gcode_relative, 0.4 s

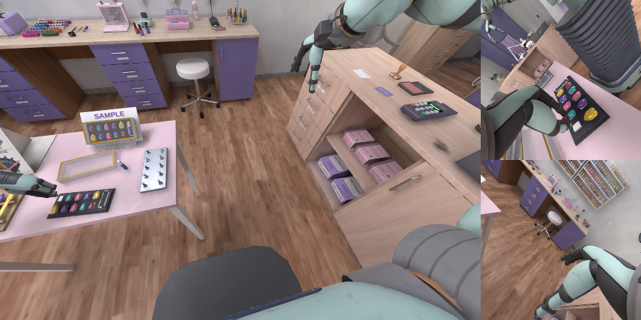R 500 -266 323, 0 0 -100, 100 0 0, 81, tips 13 -10 103, 18 89 104, 3 90 105. L 459 480 52, 1 -1 -100, 5 100 -1, 2, tips 12 -29 104, 13 -49 105, 6 -37 58. Base. Camera 152 -17 528, 55 -16 -82, -23 -97 4

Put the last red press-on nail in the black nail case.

T2 G91 G1 X-1.4 Y5.9 Z-6.2 A-0.1 B-0.2 C-0.7 S0.0
T2 M100 (thumb) 1.0 0.5 0.5
T2 M100 (index) 0.3 -1.0 0.5
